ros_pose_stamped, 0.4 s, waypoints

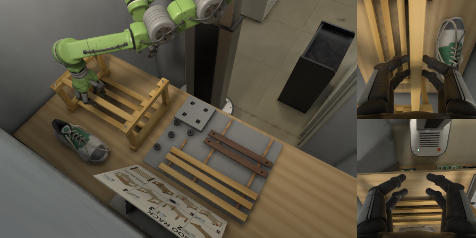R 222 -157 145, 0 0 -100, 0 100 0, 42, tips 18 -29 147, 18 29 147, -18 29 147, -18 -28 147. L 566 -151 187, 1 2 -100, 100 2 1, 22, tips 18 18 147, 18 -20 147, -18 -19 146, -18 18 146. Base. Camera 835 484 1024, -39 -31 -87, -56 83 -4
right_pose: {position: {x: 0.2219, y: -0.1567, z: 0.1447}, orientation: {x: 0.000, y: 1.000, z: 0.001, w: 0.001}}
right_gripper: {position: 0.0419}
right_thumb: {thumb_x: 0.0184, thumb_y: -0.0291, thumb_z: 0.1470}
right_index: {index_x: 0.0184, index_y: 0.0288, index_z: 0.1466}
right_middle: {middle_x: -0.0184, middle_y: 0.0288, middle_z: 0.1468}
right_ring: {ring_x: -0.0184, ring_y: -0.0285, ring_z: 0.1467}
left_pose: {position: {x: 0.5663, y: -0.1512, z: 0.1872}, orientation: {x: -0.702, y: -0.712, z: -0.011, w: 0.001}}
left_gripper: {position: 0.0218}
left_thumb: {thumb_x: 0.0184, thumb_y: 0.0181, thumb_z: 0.1466}
left_index: {index_x: 0.0184, index_y: -0.0197, index_z: 0.1466}
left_middle: {middle_x: -0.0184, middle_y: -0.0195, middle_z: 0.1464}
left_ring: {ring_x: -0.0184, ring_y: 0.0184, ring_z: 0.1464}
base: {forward: 0.0000, left: 0.0000, turn_left: 0.000}

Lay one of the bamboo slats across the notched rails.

right_pose: {position: {x: 0.2217, y: -0.1567, z: 0.1448}, orientation: {x: 0.000, y: 1.000, z: 0.000, w: 0.001}}
right_index: {index_x: 0.0184, index_y: 0.0296, index_z: 0.1466}
right_middle: {middle_x: -0.0184, middle_y: 0.0286, middle_z: 0.1469}
right_ring: {ring_x: -0.0184, ring_y: -0.0281, ring_z: 0.1468}
left_pose: {position: {x: 0.5661, y: -0.1508, z: 0.1859}, orientation: {x: -0.702, y: -0.712, z: -0.011, w: 0.001}}
left_gripper: {position: 0.0290}
left_thumb: {thumb_x: 0.0184, thumb_y: 0.0231, thumb_z: 0.1467}
left_index: {index_x: 0.0184, index_y: -0.0238, index_z: 0.1466}
left_middle: {middle_x: -0.0184, middle_y: -0.0240, middle_z: 0.1463}
left_ring: {ring_x: -0.0184, ring_y: 0.0229, ring_z: 0.1465}
base: {forward: 0.0000, left: 0.0001, turn_left: 0.000}
